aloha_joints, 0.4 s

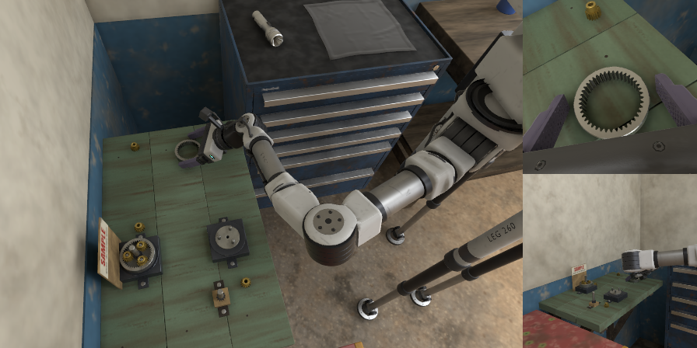R joints -28 84 107 107 157 61 -87, 829 -258 19, 77 -24 -59, -30 -95 0, 96. Torso joints 630. Camera 765 321 786, -15 -51 -85, -98 18 6
[-0.484, 1.467, 1.859, 1.872, 2.744, 1.066, -1.513, 0.87, 0.630]

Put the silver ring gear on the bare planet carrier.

[-0.484, 1.466, 1.859, 1.872, 2.745, 1.066, -1.513, 0.51, 0.630]
